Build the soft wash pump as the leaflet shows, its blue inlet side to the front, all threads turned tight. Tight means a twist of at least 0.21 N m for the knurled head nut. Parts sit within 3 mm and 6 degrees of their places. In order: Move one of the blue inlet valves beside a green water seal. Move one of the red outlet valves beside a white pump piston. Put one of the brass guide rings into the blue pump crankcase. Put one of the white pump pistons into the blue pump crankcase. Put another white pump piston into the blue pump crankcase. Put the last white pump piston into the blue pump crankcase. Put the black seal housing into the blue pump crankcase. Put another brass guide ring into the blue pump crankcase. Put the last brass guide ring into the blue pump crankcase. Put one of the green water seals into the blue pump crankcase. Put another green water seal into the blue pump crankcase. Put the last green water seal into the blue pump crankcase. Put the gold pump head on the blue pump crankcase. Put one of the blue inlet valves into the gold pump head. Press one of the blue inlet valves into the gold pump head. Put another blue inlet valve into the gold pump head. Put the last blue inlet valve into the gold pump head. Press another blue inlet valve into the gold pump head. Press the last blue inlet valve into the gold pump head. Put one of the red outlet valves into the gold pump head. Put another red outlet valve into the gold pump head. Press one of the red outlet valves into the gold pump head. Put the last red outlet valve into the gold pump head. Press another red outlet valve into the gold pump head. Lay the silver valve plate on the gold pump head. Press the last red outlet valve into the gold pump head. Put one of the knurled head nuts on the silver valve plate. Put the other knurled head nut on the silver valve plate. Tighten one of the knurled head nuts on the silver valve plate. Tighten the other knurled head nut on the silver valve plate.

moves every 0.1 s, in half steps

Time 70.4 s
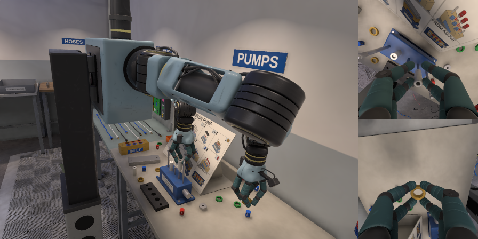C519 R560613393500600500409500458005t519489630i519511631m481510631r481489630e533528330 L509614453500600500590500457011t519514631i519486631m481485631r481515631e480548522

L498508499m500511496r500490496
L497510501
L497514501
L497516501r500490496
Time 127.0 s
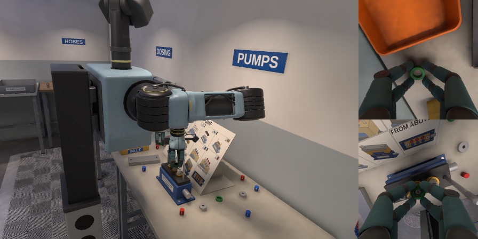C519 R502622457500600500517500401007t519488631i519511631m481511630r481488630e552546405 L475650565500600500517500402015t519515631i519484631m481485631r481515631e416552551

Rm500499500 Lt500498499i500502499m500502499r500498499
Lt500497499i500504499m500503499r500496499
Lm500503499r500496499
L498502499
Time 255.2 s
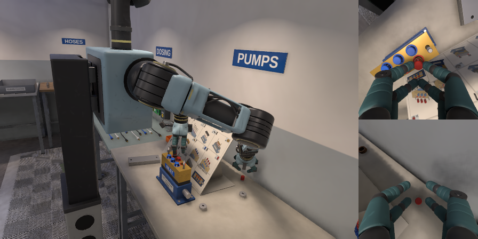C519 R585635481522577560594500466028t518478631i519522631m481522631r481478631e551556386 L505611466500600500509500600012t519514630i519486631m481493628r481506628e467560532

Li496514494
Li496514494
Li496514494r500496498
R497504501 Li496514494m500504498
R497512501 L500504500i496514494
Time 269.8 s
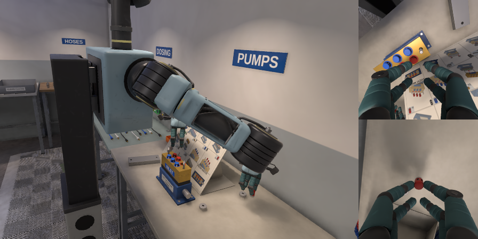C519 R575632435500600500436500423015t518486632i519517631m481511630r481488630e548561366 L502603471500600500506500600025t518521631i519480631m481479631r481521631e463557537

R422462519500548500500i500498499 L428524600500482500500
R421464521499548502500m500501500r500499500 L426542605500480500500e370466560
R421466521499548502500 L425552603502478501500
R421468521499548502500 L424558600502478501500i500497500
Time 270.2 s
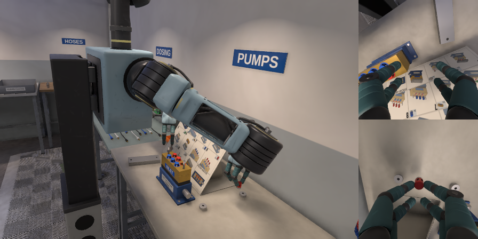C519 R562625439500600500418500443015t518486632i519517631m481512630r481487630e547561365 L491608488501600499495501600065t518541631i519459631m481459631r481541631e442554547

R422470522500548500500 L421562594502478501500
R421470521500548500500m500501500 L417564587502480501500
R420470523499548502500t500501499 L411568577502480501500
R421470526499548502500 L405572563500480500500
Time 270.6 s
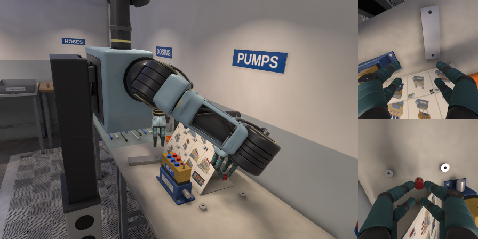C519 R549620442501600500406501467015t518486632i519517631m481512630r481487630e546563366 L477618502500600500483500599067t518542631i519458631m481458631r481542631e420548549

R421472526499548502500 L405574547500480500500
R421474526502548501500t500502499i500496499m500499500r500501500 L412576530500482500500
R421476526502548501500t500504499i500493498m500496499r500504499 L430572517502484501500
R421476526500548500500t500505498i500492497m500494498r500506498 L453564507
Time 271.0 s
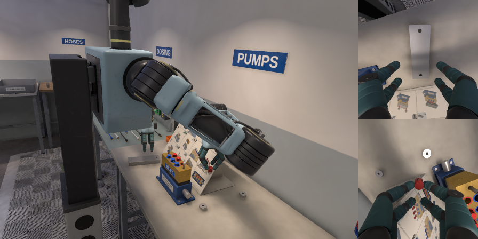C519 R536615447501600500400501494014t518486631i519517631m481512630r481488630e546566371 L463630509500600500473501596067t518542631i519458631m481458631r481542631e407544547

R421476526499548502500 L477548501502494501500
R421476528499548502500i500494498m500498499r500502499e499508556
R421480528502548501500t500503500i500495499m500501501r500499501e506496560 L496514498
R420484527500548500500i500496499m500502501r500497501e504496565
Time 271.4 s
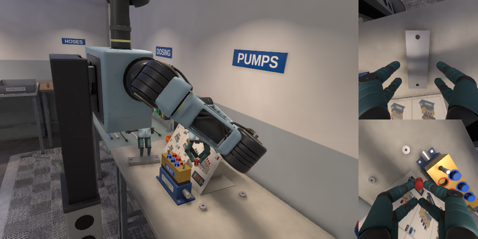C519 R523611452500600500402500521014t518487631i519517631m481508629r481492629e545569379 L460636510500600500470500596067t518542631i519458631m481458631r481542631e406545547

R428494525500542500500t500502500m500503501
R443508517500532500500i500497499r500497501
R462516512502520501500m500502501
Rt500502499
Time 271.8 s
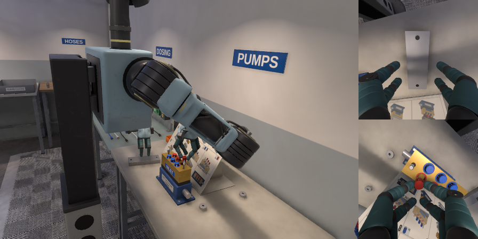C519 R512611455501600500408501540014t518486632i519517631m481510630r481489630e543571386 L459636510500600500470500596067t518542631i519458631m481458631r481542631e406545547

R493508501i500497499m500502500r500498500
Rm500501500
Ri500498499m500501500
Ri500498500
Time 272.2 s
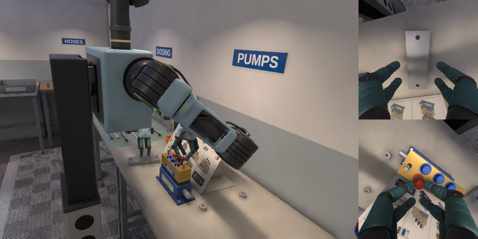C519 R512611455500600500409500542015t518486631i519517631m481512630r481487630e542572386 L460636509500600500470500596067t518542631i519458631m481458631r481542631e406545547

hold
Ri500496499r500501500
hold
R500502496500502500500 L502502496
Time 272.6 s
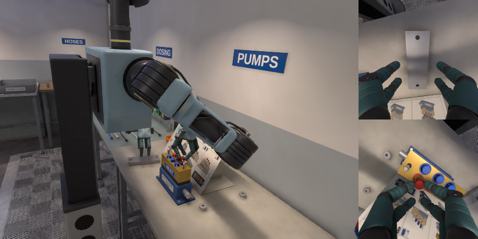C519 R511611455500600500409500542015t518487631i519517631m481512630r481487630e542572386 L459636509500600500470500596067t518542631i519458631m481458631r481542631e406545547

Ri500497499
Rr500499500
hold
hold
Rt500501500 L501516498
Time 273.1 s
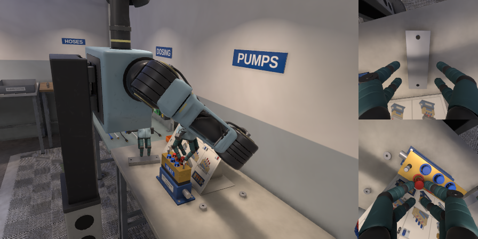C519 R512611455500600500409500542015t518486631i519517631m481512630r481487630e542572386 L460636509500600500470500596067t518542631i519458631m481458631r481542631e407546547

R500502496 L502528496
R500504496 L502538496
R500506496t500502499 L501540498
R499508497 L499542497
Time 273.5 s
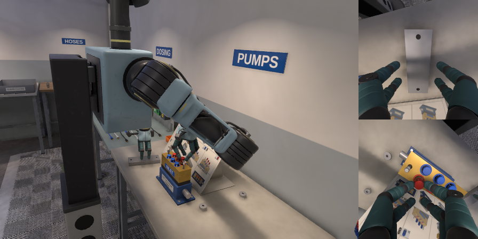C519 R512611455500600500409500542015t518486632i519517631m481512630r481487630e542572386 L460641509500600500470500596067t518542631i519458631m481458631r481542631e409548547

R499510497t500504498i500494498m500497499r500504499 L498542499
R501512498t500513495i500480492m500484493r500517493 L499542497
R501512498t500522488i500466481m500470482r500531482 L499540497
Rt500529482i500457469m500464472r500536472 L499532497
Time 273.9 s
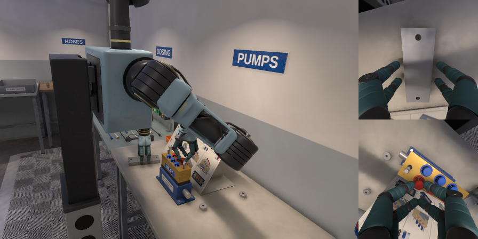C519 R512613455500600500409500542012t518488631i519516631m481505628r481494628e542572385 L460647509500600500470500596067t518542631i519458631m481458631r481542631e411552546

Rt500527483i500459471m500469476r500531476 L501522498t500494500i500506500m500506500r500494500
Rt500526485i500460472m500470477r500529478 Lt500488500i500512500m500512500r500488500
Rt500525486i500460473m500471478 L501508498t500488500i500512500m500512500r500488500
Rr500529479 Lt500497500i500506500m500506500r500494500
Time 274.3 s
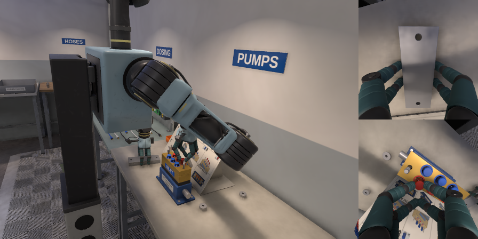C519 R512613455500600500409500542010t518489630i519516631m481504628r481495627e542572385 L460650509500600500470500596052t518534631i519465631m481465631r481534631e411553546

Lt500487497i500521495m500521495r500479495
Ri500461473 Lt500474492i500539486m500539486r500461486
Rt500524486 Lt500466487i500549476m500549476r500451476
Ri500461474m500472479
Rt500524487 L499502497t500468488
L499496497t500469488r500453477
L499490497
L501480498
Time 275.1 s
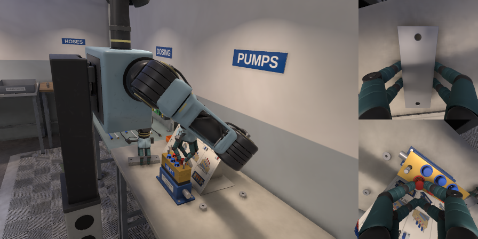C519 R512613455500600500409500542011t518489630i519516631m481504628r481495628e542572385 L460649509500600500470500596048t518532630i519467631m481467631r481532631e411553546

L501472498
L501466498
L501466498
L501472498
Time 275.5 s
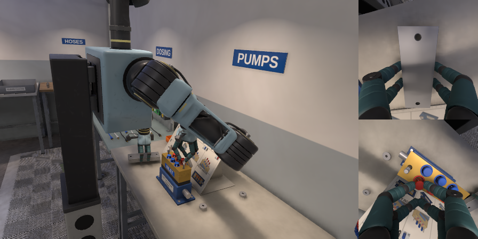C519 R512613455500600500409500542011t518489630i519516631m481504628r481495628e542572385 L460644509500600500470500596048t518532630i519467631m481467631r481532631e409550546

Rr500528480
hold
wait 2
R499508497
R499514497
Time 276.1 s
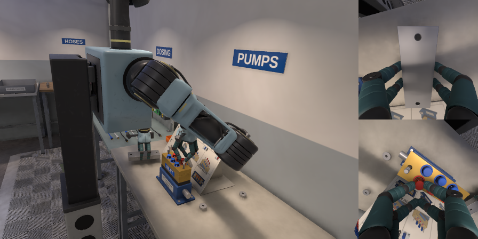C519 R512613455500600500409500542011t518489630i519516631m481504628r481495628e542572385 L460642509500600500470500596048t518532630i519467631m481467631r481532631e409549547

R501520498
R501524498
R501526498
R501526498
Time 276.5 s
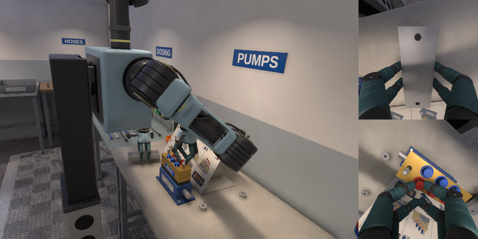C519 R512615455500600500409500542010t518489630i519516631m481504628r481495628e542573385 L460642509500600500470500596048t518532630i519467631m481467631r481532631e409549547

R501522498
hold
Rt500526485m500471478r500529479
hold
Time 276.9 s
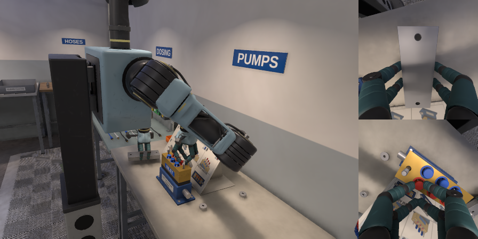C519 R512616455500600500409500542010t518489630i519515630m481504628r481495628e542573385 L460642509500600500470500596048t518532630i519467631m481467631r481532631e409549547

R502516496
hold
R502512496t500514494i500478490m500484491r500516491
R502506496t500499500i500499500m500501500r500499500
R502502496t500498500i500502500m500502500r500498500
R499498497t500496500i500504500m500504500r500496500
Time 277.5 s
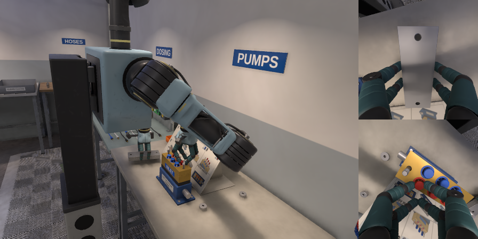C519 R512616455500600500409500542014t518487630i519517630m481506628r481493628e542573385 L460642509500600500470500596048t518532630i519467631m481467631r481532631e409549547

R499490497
R498478499i500502500
R506474497
R524480490t500498500i500499500m500506501r500495501
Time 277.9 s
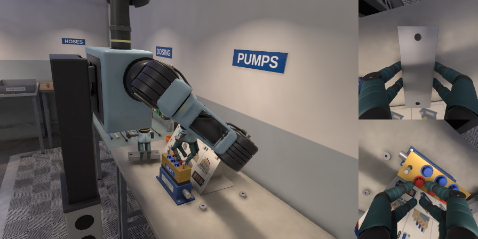C519 R512613455500600500409500542020t518484630i519520630m481509628r481490628e542572385 L460642509500600500470500596048t518532630i519467631m481467631r481532631e409549547

R530490486m500508502r500493502
R520498488t500498501r500493503
R508504493t500498501m500506502r500494502
R499508497i500500501
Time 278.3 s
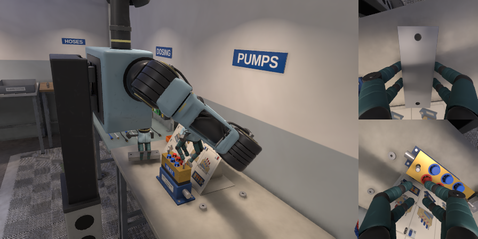C519 R516611453500600500409500542021t518482631i519519630m481516630r481484630e543571382 L460642509500600500470500596048t518532630i519467631m481467631r481532631e409549547

R498512499
R499516497
R501518498
R502520496
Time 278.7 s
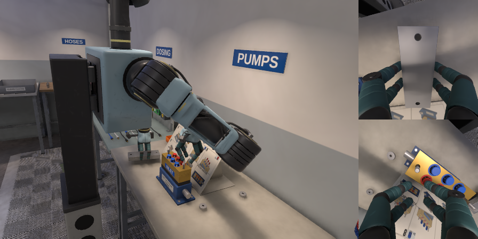C519 R515613453500600500409500542021t518481631i519519631m481518631r481482631e543571382 L460642509500600500470500596048t518532630i519467631m481467631r481532631e409549547

R502524496500500500500m500501500
R502528496
R504530497
R505528496 L504500497
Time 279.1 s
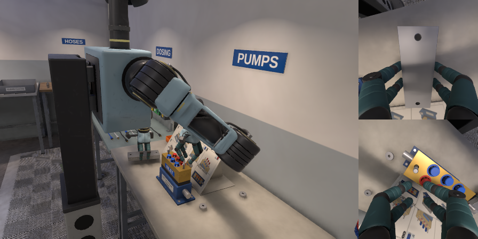C519 R515614454499600500409499542019t518481631i519516628m481519631r481482631e543571382 L459642509500600500470500596048t518532630i519467631m481467631r481532631e409549547

R506528494i500504504
R507528495i500505505
R507520495i500506505
R507506495i500507506 Lt500469490m500548476
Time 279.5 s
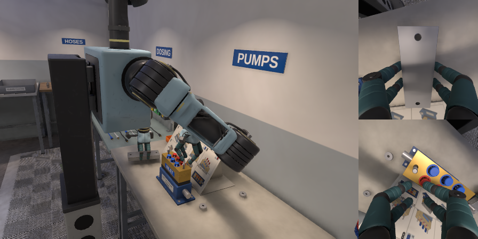C519 R515614454498600500409498542019t518481631i519516628m481519631r481482631e543571382 L459642509500600500470500596048t518532630i519467631m481467631r481532631e409550547

R506494494i500507506
R505488496i500507506
R493488501
R475490509
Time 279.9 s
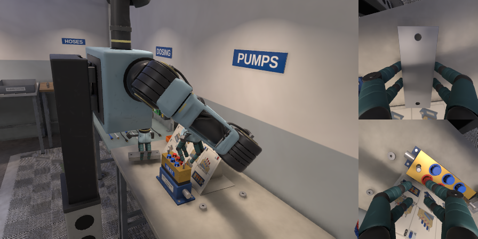C519 R516612453499600500409499542025t518481631i519522634m481519631r481482631e543571382 L460642509500600500470500596048t518532630i519467631m481467631r481532631e409549547

R467494512i500499499
Ri500496497
hold
R498502499
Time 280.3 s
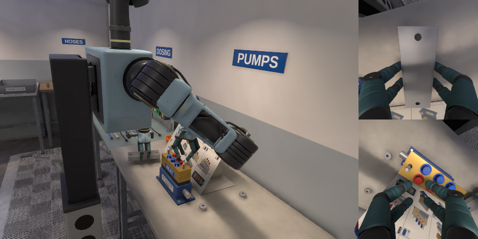C519 R512611455500600500409500542023t518481631i519520632m481519631r481482631e542572386 L460642509500600500470500596048t518532630i519467631m481467631r481532631e409549547

Ri500499499
hold
R500500496 L501498498500502500500
R508484489 L508480493500508500500
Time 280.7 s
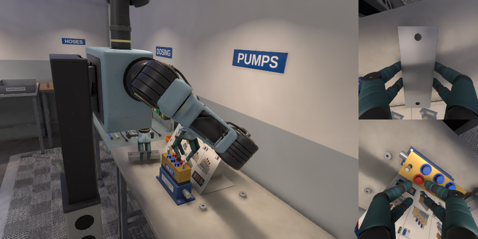C519 R512611455500600500409500542022t518481631i519519631m481519631r481482631e542572386 L460642509500600500471500596048t518532630i519467631m481467631r481532631e409549547

R523470478e529460488 L522460489500516500500
R549466451e541440454 L541444479500526500500e516478508
R571474427 L559436470500536500500
R583494404 L571434461500544500500
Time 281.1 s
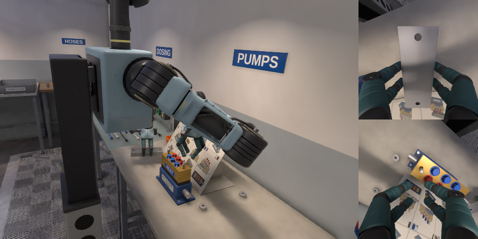C519 R518606449500600500409500542022t518481631i519519631m481519631r481482631e547566378 L465635507500600500483500599048t518532630i519467631m481467631r481532631e412549548

R582514389 L575436456500548500500
R573534380 L575438456501548498500
R562546379 L575438456501548498500
R552554385 L576438455501548498500
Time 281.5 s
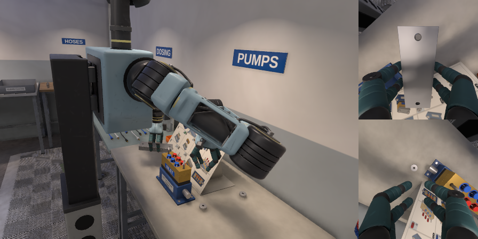C519 R531609430500600501409500542022t518481631i519519631m481519631r481482631e545559355 L478624500500600500511500599048t518532630i519467631m481467631r481532631e423552549

R543558398 L577438450500548500500
R532556424 L576440447500548500500
R522550450 L573442444498548499500e603488489
R510536473 L569444439498548499500e606482484
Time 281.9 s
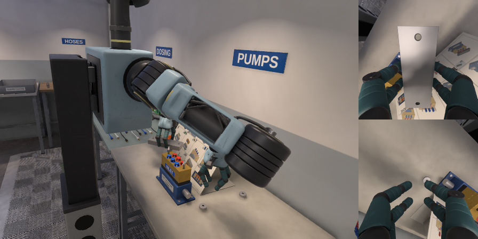C519 R537618416500600500409500542022t518481631i519519631m481519631r481482631e539553341 L490614492499600500538500593048t518532630i519467631m481467631r481532631e439554547

L564444435498548499500
L555448427500548500500
L546452418501548498500
L531464408501548498500
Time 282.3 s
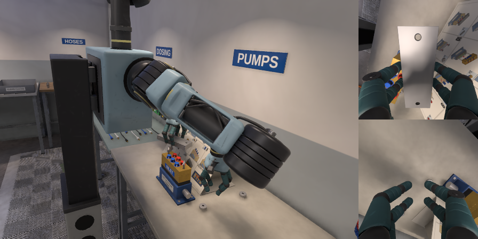C519 R538620415500600500409500542022t518481631i519519631m481519631r481482631e538553340 L500605480499600500562500579048t518532630i519467631m481467631r481532631e456553542

L519474401498548499500
L505486396498548499500
L501496401498544499500
L497508421498534499500
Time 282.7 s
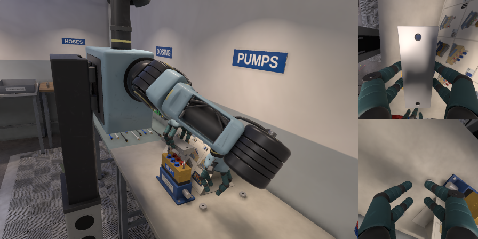C519 R538620415500600500409500542022t518481631i519519631m481519631r481482631e538553340 L503602464500600500581500559048t518532630i519467631m481467631r481532631e471553533

L497518446498524499500
L497518471
hold
L497504496
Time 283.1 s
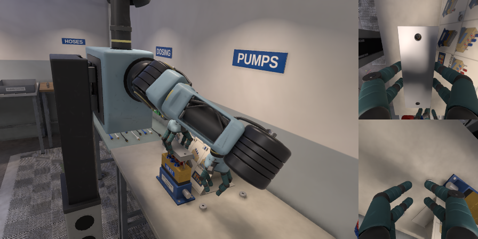C519 R538620415500600500409500542022t518481631i519519631m481519631r481482631e538553340 L503604457500600500587500550048t518532630i519467631m481467631r481532631e475555528

hold
hold
hold
hold
R498502504 L496500503
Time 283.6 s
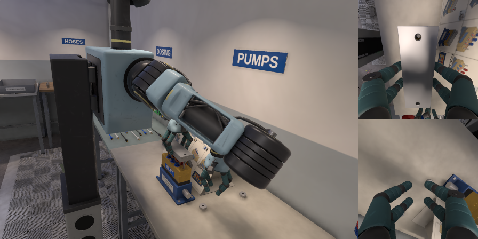C519 R538620415500600500409500542022t518481631i519519631m481519631r481482631e538553340 L503604456500600500587500550048t518532630i519467631m481467631r481532631e475555528

R497502505
L496500503
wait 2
R497502501
hold
R499500502
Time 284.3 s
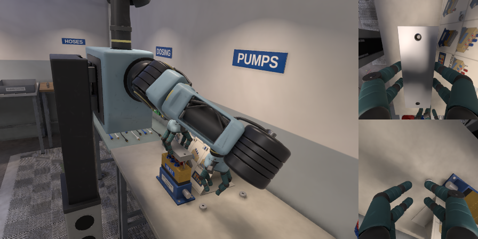C519 R538620415500600500409500542022t518481631i519519631m481519631r481482631e538553341 L502604457500600500587500550048t518532630i519467631m481467631r481532631e475555528

R509496509500498500500 L499502502
R523492521500494500500
R544506541500486500500 L499506502502500501500
R564526559500478500500 L499508502
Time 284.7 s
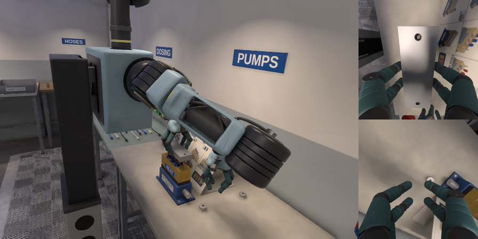C519 R541619418500600500408500539022t518481631i519519631m481519631r481482631e540554343 L502605457500600500587500550048t518532630i519467631m481467631r481532631e475555528

R578544571500474500500 L499512502
R584554577500472500500 L498514499
R586556577501472498500 L498518499
R587554578501470498500 L498520499
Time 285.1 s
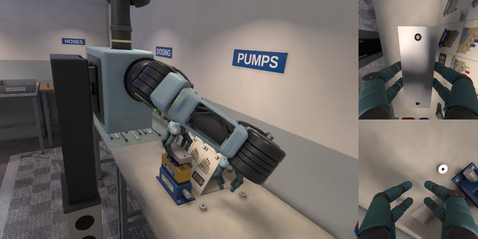C519 R554627430499600499403499525022t518481631i519519631m481519631r481482631e544561356 L502607457499600501587500550048t518532630i519467631m481467631r481532631e475556528

R589550579502470496500 L497522501
R591546580502470496500 L497520501
R585544575502474496500 L497518501
R572542565501476498500 L498514499
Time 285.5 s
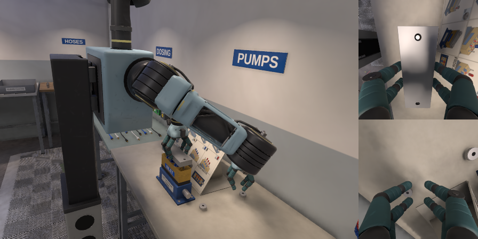C519 R569635442499600499400499508022t518481631i519519631m481519631r481482631e546565372 L502611457499600501587500550048t518532630i519467631m481467631r481532631e474557527

R551540548501482498500 L498508499
R531538530
R517528516502494496500
hold
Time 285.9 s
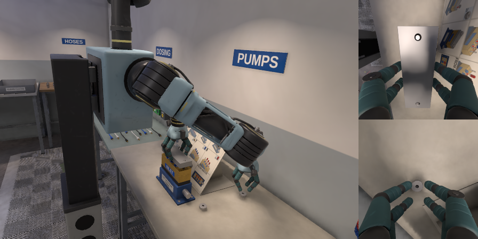C519 R576641449499600500400499500022t518481631i519519631m481519631r481482631e546567382 L502612457499600501587500550048t518532630i519467631m481467631r481532631e474558527

R502508501
hold
hold
hold
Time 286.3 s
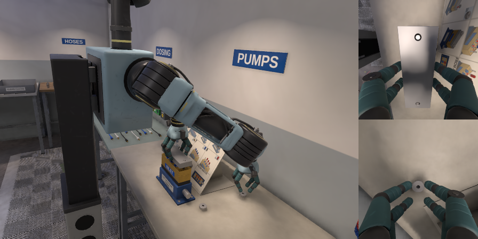C519 R577642449500600500400500500022t518481631i519519631m481519631r481482631e546567383 L502612457499600501587500550048t518532630i519467631m481467631r481532631e474558527

R499516502
R499532502
R499544502
R500546500
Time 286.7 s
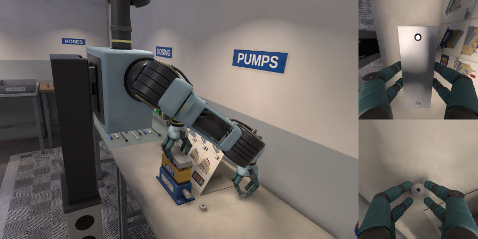C519 R577646449500600500400500500022t518481631i519519631m481519631r481482631e545568384 L502612457499600501587500550048t518532630i519467631m481467631r481532631e474558527

R499534502
hold
R499508502 Lt500470490i500548475m500548475r500453476
hold
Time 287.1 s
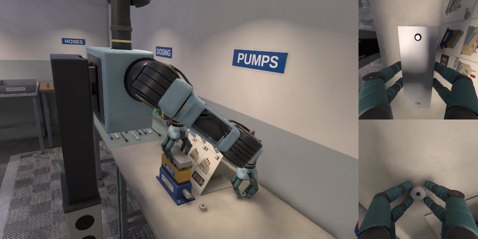C519 R577649449500600500400500500022t518481631i519519631m481519631r481482631e544570386 L502612457499600501587500550048t518532630i519467631m481467631r481532631e474558527

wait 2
R500504500 L498502499
R499508502t500505500i500494500m500496500r500504500 L498504499
L498508499
R499508502t500505500m500496500 L498510499
